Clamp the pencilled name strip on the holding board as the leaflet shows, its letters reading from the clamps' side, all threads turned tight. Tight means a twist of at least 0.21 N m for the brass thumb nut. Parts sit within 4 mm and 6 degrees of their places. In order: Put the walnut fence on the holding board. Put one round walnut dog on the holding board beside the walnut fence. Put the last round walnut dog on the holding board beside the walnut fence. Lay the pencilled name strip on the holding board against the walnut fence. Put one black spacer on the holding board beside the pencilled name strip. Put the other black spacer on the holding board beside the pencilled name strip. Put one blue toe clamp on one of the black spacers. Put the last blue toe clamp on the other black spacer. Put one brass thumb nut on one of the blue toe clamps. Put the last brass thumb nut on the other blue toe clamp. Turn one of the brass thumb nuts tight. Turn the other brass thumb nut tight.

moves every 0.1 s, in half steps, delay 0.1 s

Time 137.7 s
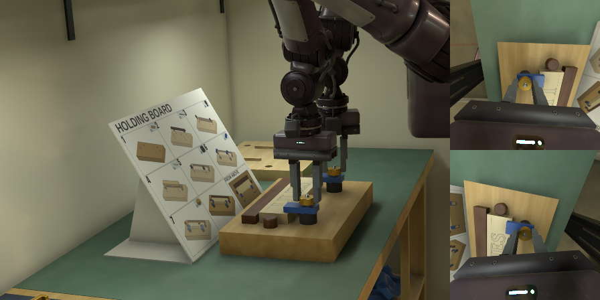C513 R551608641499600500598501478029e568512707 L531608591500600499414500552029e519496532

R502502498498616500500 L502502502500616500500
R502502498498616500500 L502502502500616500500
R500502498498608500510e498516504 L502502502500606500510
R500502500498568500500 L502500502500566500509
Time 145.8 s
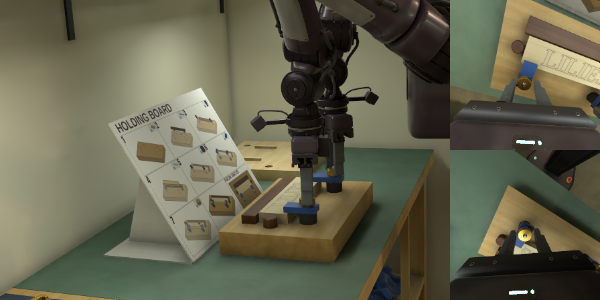C513 R551609641500600500524500403038e568514707 L531608591500600500514500599038e520494533

R500498500500492500500 L502500500500492500500
R500498500500450500500e502488498 L502498500500450500500
R502498500500408500500 L502498500500408500500
R502498498500388500500 L502500498500388500500e491516493
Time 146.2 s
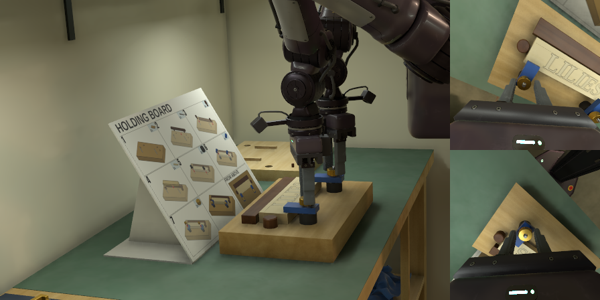C513 R551608641500600500548500412038e568513707 L531608591500600500488500599038e519494532

R502500498500384502500 L502500498500384500500
R502500500500384502500e502484494 L502498500500386500500
R502498500500386500500 L502498500500386500500
R502498500500386500500 L502500500500384502500e492516495
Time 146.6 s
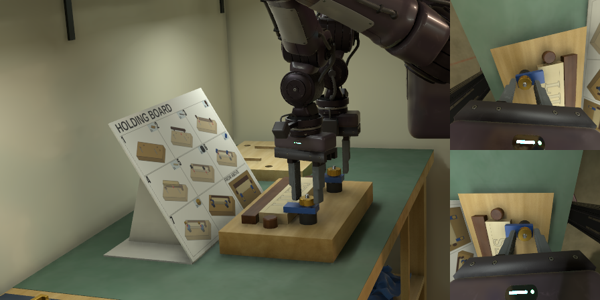C513 R551609641500600500598500481038e568510706 L531608591500600500416500554038e518498530

R502500500500384500500 L502500500500384502500
R502500500500384500500e499482492 L502498500500386500500
R502498500500386502500 L502498500500386500500
R502498498500386502500 L502500498500384500500e496512496
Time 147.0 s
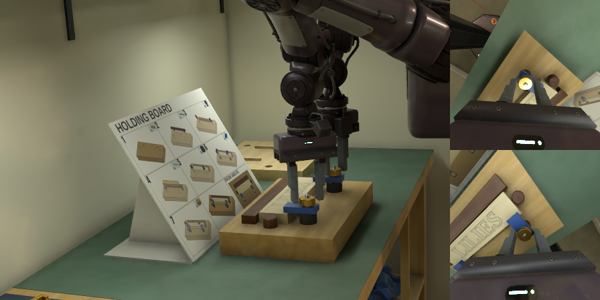C513 R551608641500600500577500564038e568507705 L531608591500600500405500470038e516502529

R502498498500384500500 L502500500500384500500
R502498500500384500500e501482490 L502498500500386500500
R502500502500384500500 L502498500500386502500
R502498500500384500500 L502500500500384502500
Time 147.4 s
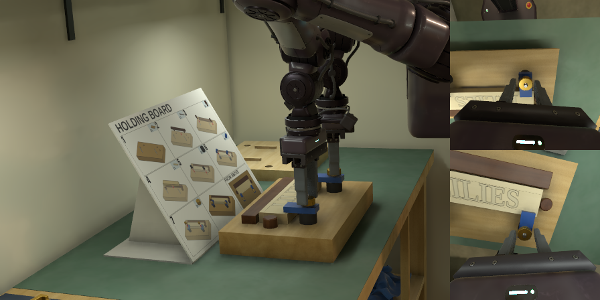C513 R551608641500600500500500600038e569503703 L531608591500600500463500407038e515505527

R502498500500386500500e501484490 L504500500500384500500e496514498
R502498498500386502500 L502498500500384500500
R504500500500386502500 L502498500500386500500
R502500500500384500500e501482488 L502500500500386500500e496514498
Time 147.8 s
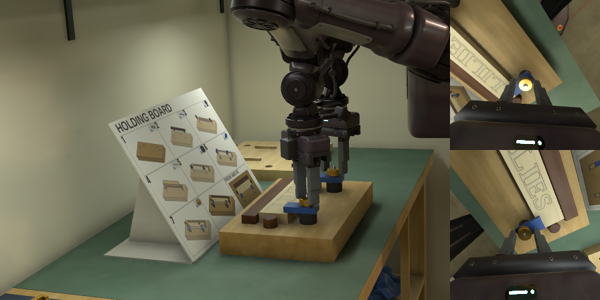C513 R551608641500600500423500564038e569499701 L531608591500600500548500412038e514509526

R502500500500384500500 L502500498500384500500
R502498498500386500500 L502498500500384500500
R502498500500386500500e503482488 L502498500500386500500e496512500
R502498500500384500500 L502500500500386500500e500498502
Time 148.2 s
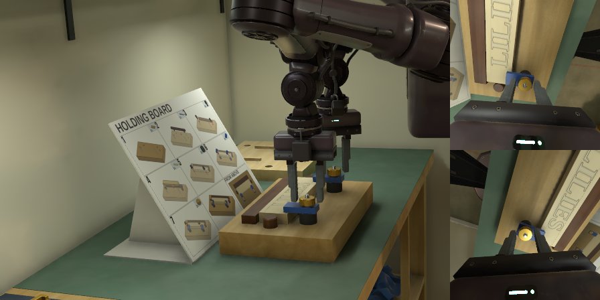C513 R551608641500600500402500481038e569496699 L531608591500600500598500481038e513512525

R502500500500384500462 L504500500500384500462e502488504
R502500500500384500500 L504498500500384500500
R502498500500394500500 L502498500500394500500e498506500
R502498500500434500500 L502500500500434500500
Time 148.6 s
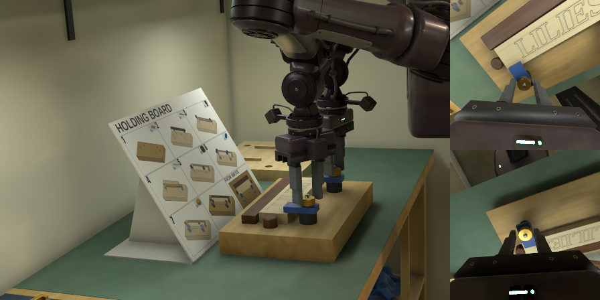C513 R551608641500600500451500413038e570491695 L531608591500600500578500563038e513512526

R502498500500476500500 L502500500500476500500
hold
hold
hold
hold
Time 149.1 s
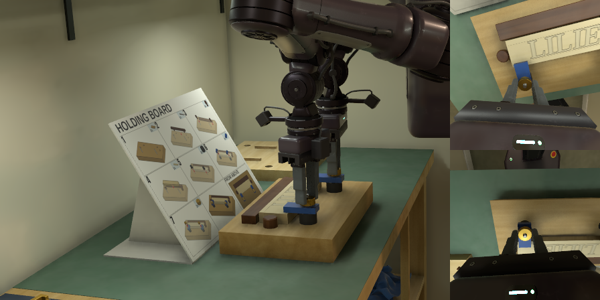C513 R551608641500600500470500405029e571490695 L531608591499600500563501577029e513512526

R502500500500550500500 L504500502500550498500
R502500500500598500500 L504500502500600498500e502490500
R502500502500614500500 L504500502500616500500
R502500502500616500500e497516510 L504500502500616500500e504486504
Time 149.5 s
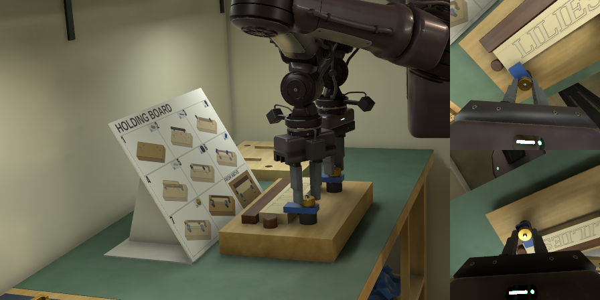C513 R551608641500600500429500429029e570492696 L531608591500600500592500539029e513511526

R502500502500616500500 L504500502500614500500
R502500502500616500500 L504500502500614500500e502486504
R502500502500616500500 L502500502500616498500
R504500502500614500500 L502500502500616500500e504486504
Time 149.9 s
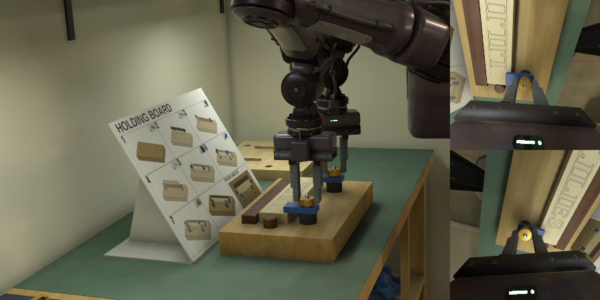C513 R551608641500600500401500510029e570496699 L531608591500600500589500454029e514508527

R504500502500614500500e497516508 L502500502500616500500
R504500502500616500500 L502500502500616500500
R504500500500616500500 L502500502500616500500
R504500500500616500500e499516508 L502500502500616500500e504482506
